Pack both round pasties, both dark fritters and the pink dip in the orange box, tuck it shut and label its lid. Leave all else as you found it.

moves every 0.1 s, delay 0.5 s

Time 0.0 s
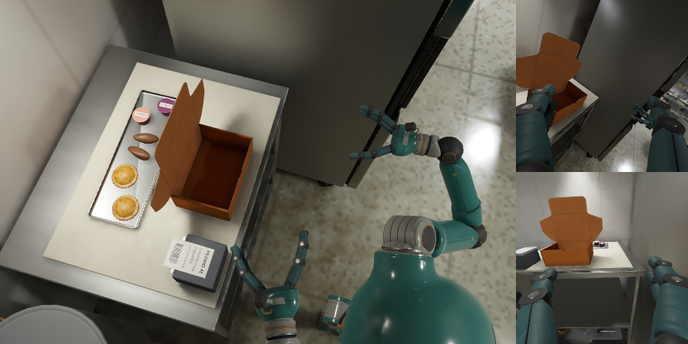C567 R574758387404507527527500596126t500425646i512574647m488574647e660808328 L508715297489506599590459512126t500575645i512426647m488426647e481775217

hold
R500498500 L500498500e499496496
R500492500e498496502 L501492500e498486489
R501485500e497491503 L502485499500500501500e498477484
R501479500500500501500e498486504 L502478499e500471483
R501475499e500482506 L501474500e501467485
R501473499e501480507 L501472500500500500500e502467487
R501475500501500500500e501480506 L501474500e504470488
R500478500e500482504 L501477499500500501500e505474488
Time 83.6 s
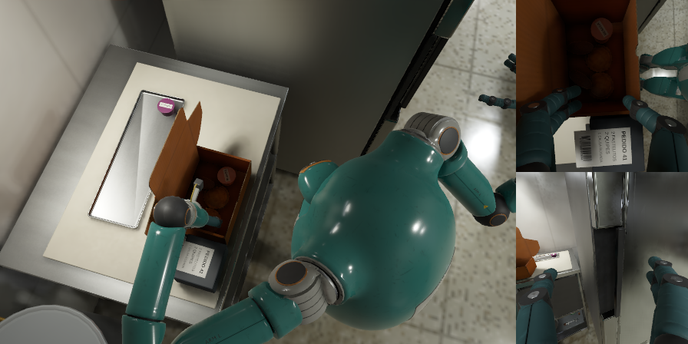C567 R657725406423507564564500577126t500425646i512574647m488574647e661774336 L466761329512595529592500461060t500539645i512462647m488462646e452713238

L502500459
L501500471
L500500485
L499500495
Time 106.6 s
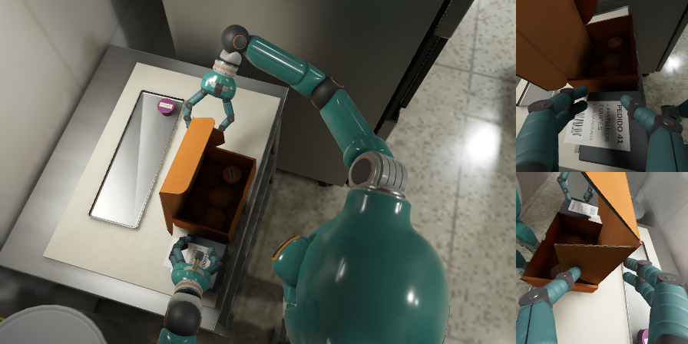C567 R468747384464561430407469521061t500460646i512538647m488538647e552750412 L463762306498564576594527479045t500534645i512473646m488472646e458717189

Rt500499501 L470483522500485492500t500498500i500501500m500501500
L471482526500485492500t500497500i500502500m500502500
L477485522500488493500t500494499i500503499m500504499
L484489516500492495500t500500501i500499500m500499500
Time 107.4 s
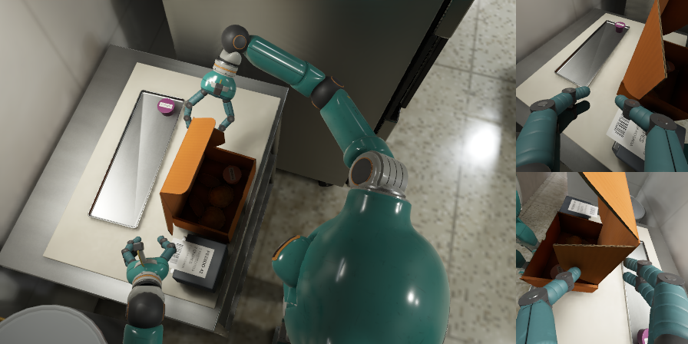C567 R468747384464562430407470521061t500460646i512538647m488538647e552750412 L436751309480566572597503524034t500527645i512475646m488475646e457713192

L502500500
Rt500500499 L509500500500499500500
L517500501500497500500
L521499502500497500500
L521499503500497500500e499496503
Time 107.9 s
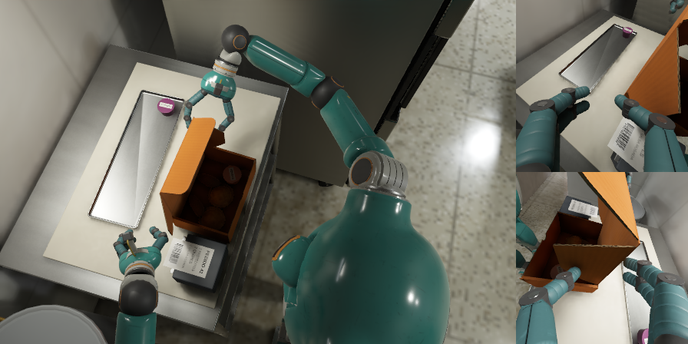C567 R468747384464562430407469521061t500460646i512538647m488538647e552750412 L433749312478567571596500529036t500527646i512474646m488474647e455712197

L519499504500497500500e498496505
L518498505500497500500e497498507
R501498499 L520498507500497500500e496499510
R502497498t500500501 L521497509500498500500t500501500i500499500m500499500
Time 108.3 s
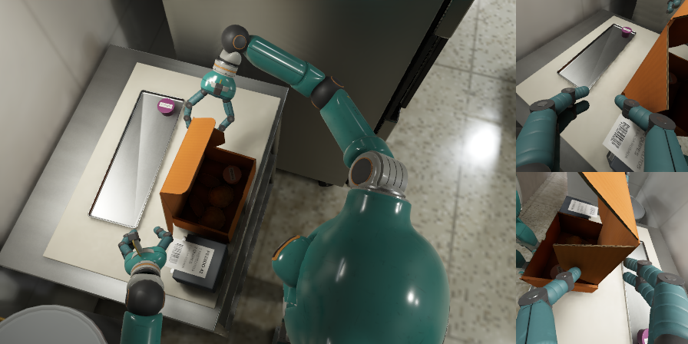C567 R468747384464561430407469521060t500460645i512538647m488538647e552750412 L437749312477567570595500531036t500527646i512474647m488474647e455712197

R502497497 L518497510500501501500
R502499497499501499500 L512499511500504502500t500504500i500497500m500497500
R502499497t500501500 L505499511501510504500t500505500
R501500497500500500500 L500499510501515506500t500507500i500497500m500497500
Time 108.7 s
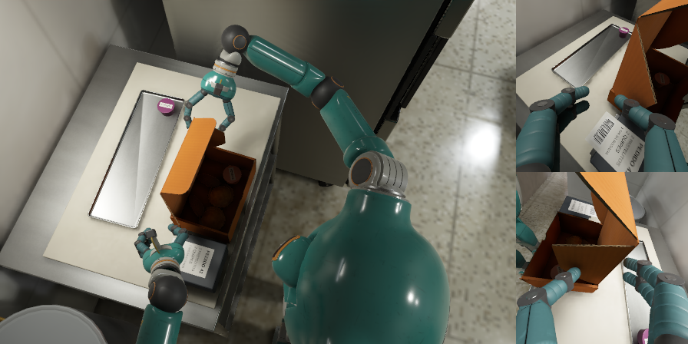C567 R468747384464561430407470521061t500460645i512538647m488538647e552750412 L445749314473567569593500536036t500527646i512474647m488474647e454711199

R501500497 L498499509501517506500t500507500i500497500m500497500
R500501498 L497499509501517506500t500507500i500496500m500496500
R500501498 L496499508501517507500t500507500i500496500m500496500
L496498508501517507500t500507500i500495500m500495500
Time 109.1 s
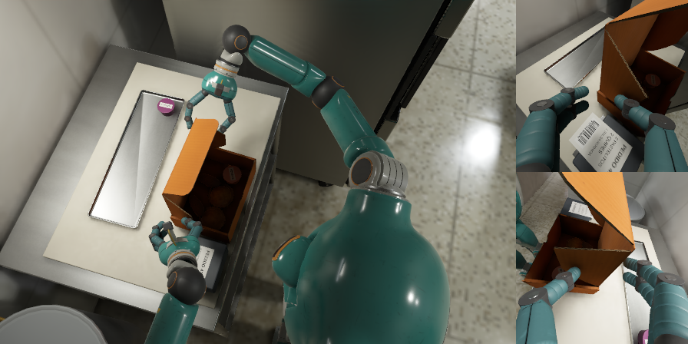C567 R469746383464561430407470522061t500460646i512538647m488538647e552750412 L453748318473566570594502535037t500527645i512473647m488473647e452711204

R500500499 L496497507501518507500t500507500
R500500498 L497497507501517507500t500506500i500496500m500496500
L498498507501517506500
R500500499 L499498507501517506500t500504500i500497500m500497500e497505508
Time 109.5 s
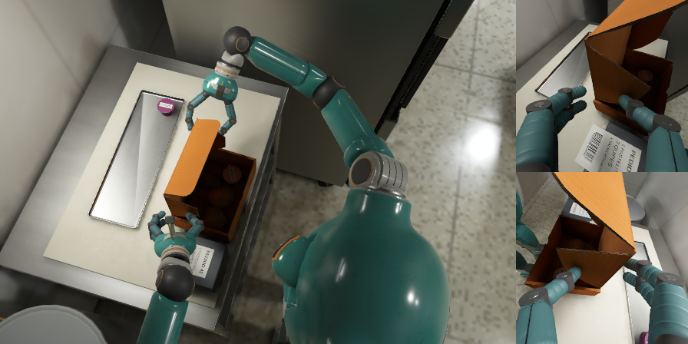C567 R469746382464561430407470522060t500461646i512538647m488538647e553750412 L453747322485563576599510511047t500534645i512469647m488469647e452711204

R500500499 L499498507501516507500
L499498506501515506500t500501500i500498500m500498500
L500499504500509504500t500499500
L500500501
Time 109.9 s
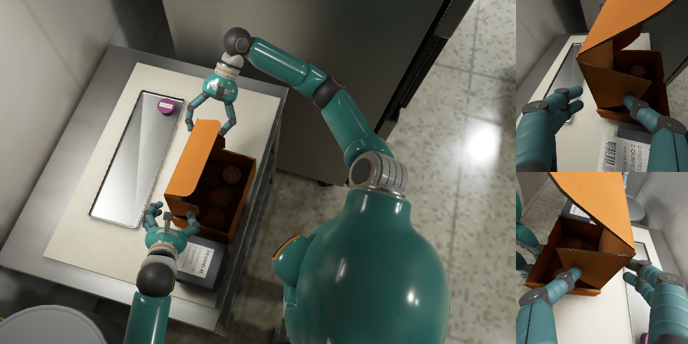C567 R469746381464561430407470522060t500461646i512538647m488538647e553751412 L451746326498562579597521486059t500541645i512465647m488465647e452712205

Rt500499500 Lt500497500
Lt500497501
R501501499t500501500i500499500m500499500 L501500500500501500500t500496500i500501500m500501500
R504503497500498501500t500505500i500497500m500497500 L504502501500503500500i500502500m500503500
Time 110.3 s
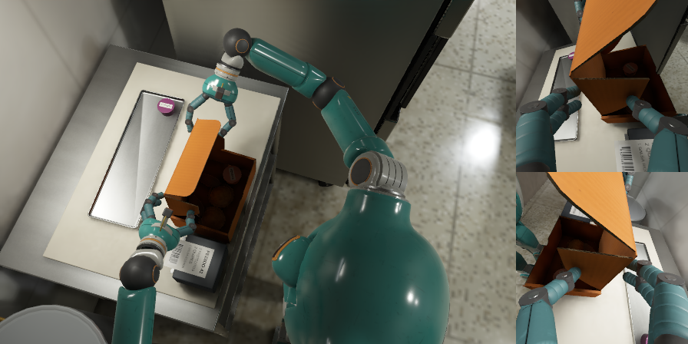C567 R469746381464561430407470522060t500461646i512538647m488538647e552751412 L451745329512561578588529463065t500544645i512462647m488462647e451715209

R507505495501495501500t500509499i500494499m500494499 L509505501501504501500t500494499i500506499m500506499
R509507494501494502500t500514497i500489498m500489498 L512508499501505502500t500492499i500508499m500508499
R511510493501494503500t500511498i500491499m500491499 L512510498501506503500t500494500i500506500m500505500
R514515493502494505500t500504500i500495500m500496500 L514514497501506505500t500493500i500506500m500505500
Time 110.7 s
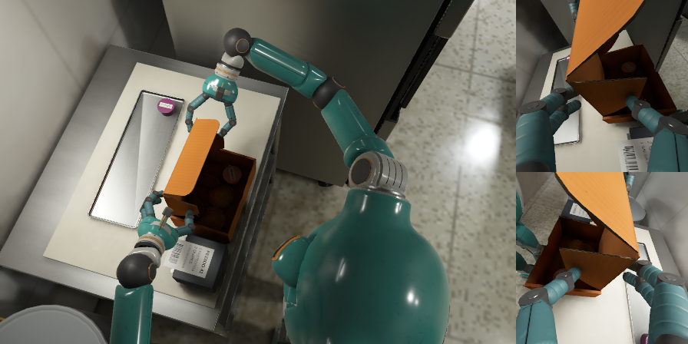C567 R469746381464561430407470522061t500460646i512538647m488538647e552751412 L451745329513562578587530461063t500542645i512462647m488462647e451715209

R515519494503493506500t500499500i500498500m500501500 L516518497501507507500t500492499i500506499m500506499
R513520495504493507500t500496501i500499500m500502500 L514519497502507508500t500494500i500504500m500503500
R510518496503494507500t500496501i500500501m500502501 L510518497502506508500i500505500m500504500
R507515498502495506500t500496501 L506516497501505506500t500499500i500502500m500501500
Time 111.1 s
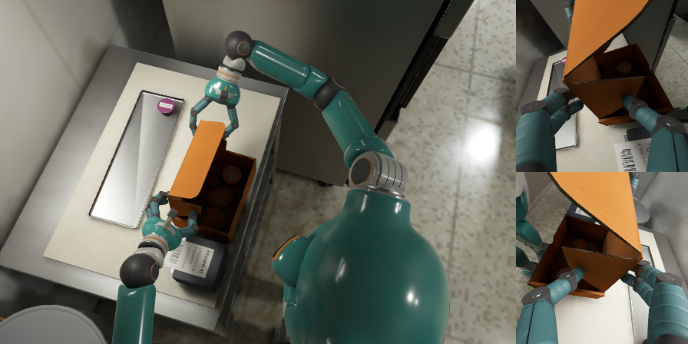C567 R472748379467561428407468516048t500468645i512534646m488533646e554752412 L455747329517561577584532456053t500537645i512466646m488467646e451717209

R504513499502495505500t500499501 L504513498501504505500t500501500i500500501m500500501
R502510500502496504500t500504500i500498500m500497500 L503511498501504505500t500502501i500497501m500498501e501502498
R502507501502497504500t500506499i500496499m500496499 L501508498501503504500t500502501
R501504501502498503500 L500504499500502502500t500502501i500498500m500499500
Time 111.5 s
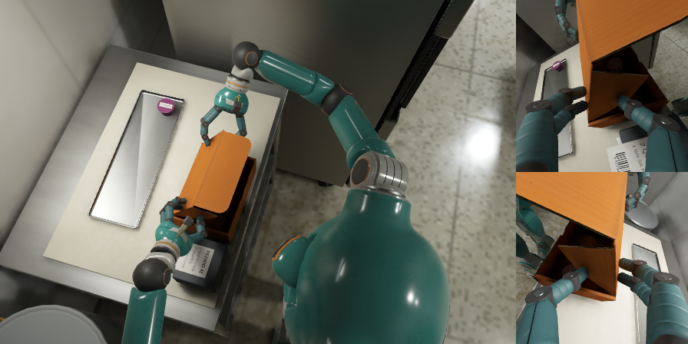C567 R478756376468562428409459505042t500471644i512531646m488530646e560758411 L461754327519561577576541449040t500529645i512471646m488472646e451721208

Rt500504499i500496499m500495499 L500503500
Lt500501500
Rt500501500i500498500m500497500
Ri500499500
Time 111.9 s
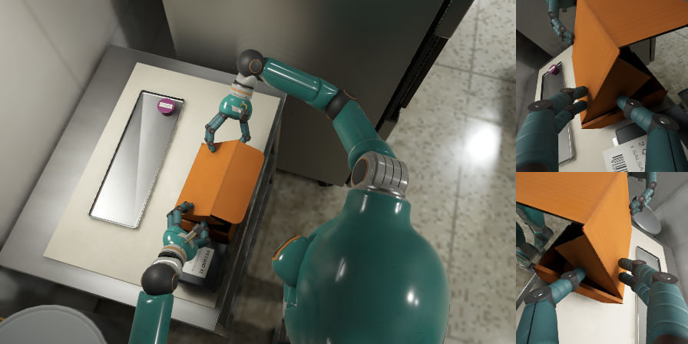C567 R480761376468561428412452498045t500469645i512531647m488531647e563762409 L463760326519562577568549445041t500530645i512472647m488471647e451724207

Rt500499501i500501500m500498500
L501499501
Rm500499500
Rt500499500 Lm500501500
